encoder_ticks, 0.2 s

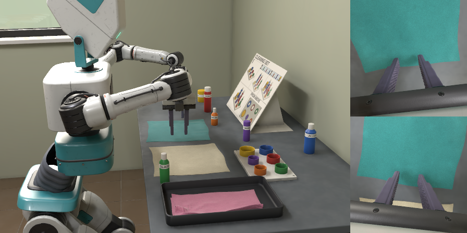R joints 103 -6 -98 81 -76 69 -1, 399 166 38, 2 24 -97, 100 -7 0, 45. L joints 123 71 -123 108 -80 86 -61, 414 381 36, 0 0 -100, -100 7 0, 45. Torso joints 214. Base. Camera 201 -1476 654, 11 94 -32, 99 -12 -2
3214,1984,931,2973,1184,2832,2038,45,3449,2855,650,3272,1132,3027,1356,45,214,0,0,2048

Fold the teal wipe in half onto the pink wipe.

3196,1982,914,2977,1166,2812,2044,45,3412,2860,656,3277,1110,3000,1360,45,214,0,0,2048
